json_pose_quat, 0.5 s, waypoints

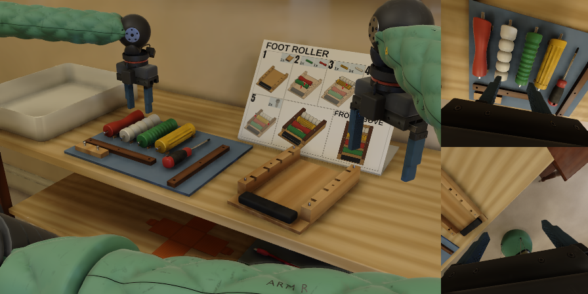R 603 -498 247, 1 0 -100, -48 -88 -1, 110. L 801 218 117, 0 0 -100, 2 -100 0, 54. Base. Camera -126 -674 611, 75 50 -44, 56 -83 0
{"right": {"position": [0.603, -0.498, 0.247], "rotation": [0.004, -0.970, 0.245, -0.004], "gripper": 0.110}, "left": {"position": [0.801, 0.218, 0.117], "rotation": [0.000, 1.000, 0.009, -0.002], "gripper": 0.054}, "base": [0.000, 0.000, 0.000]}

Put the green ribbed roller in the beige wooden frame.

{"right": {"position": [0.603, -0.498, 0.249], "rotation": [0.003, -0.969, 0.245, -0.003]}, "left": {"position": [0.836, 0.193, 0.077], "rotation": [0.000, 1.000, 0.013, 0.001]}, "base": [0.000, 0.000, -0.001]}
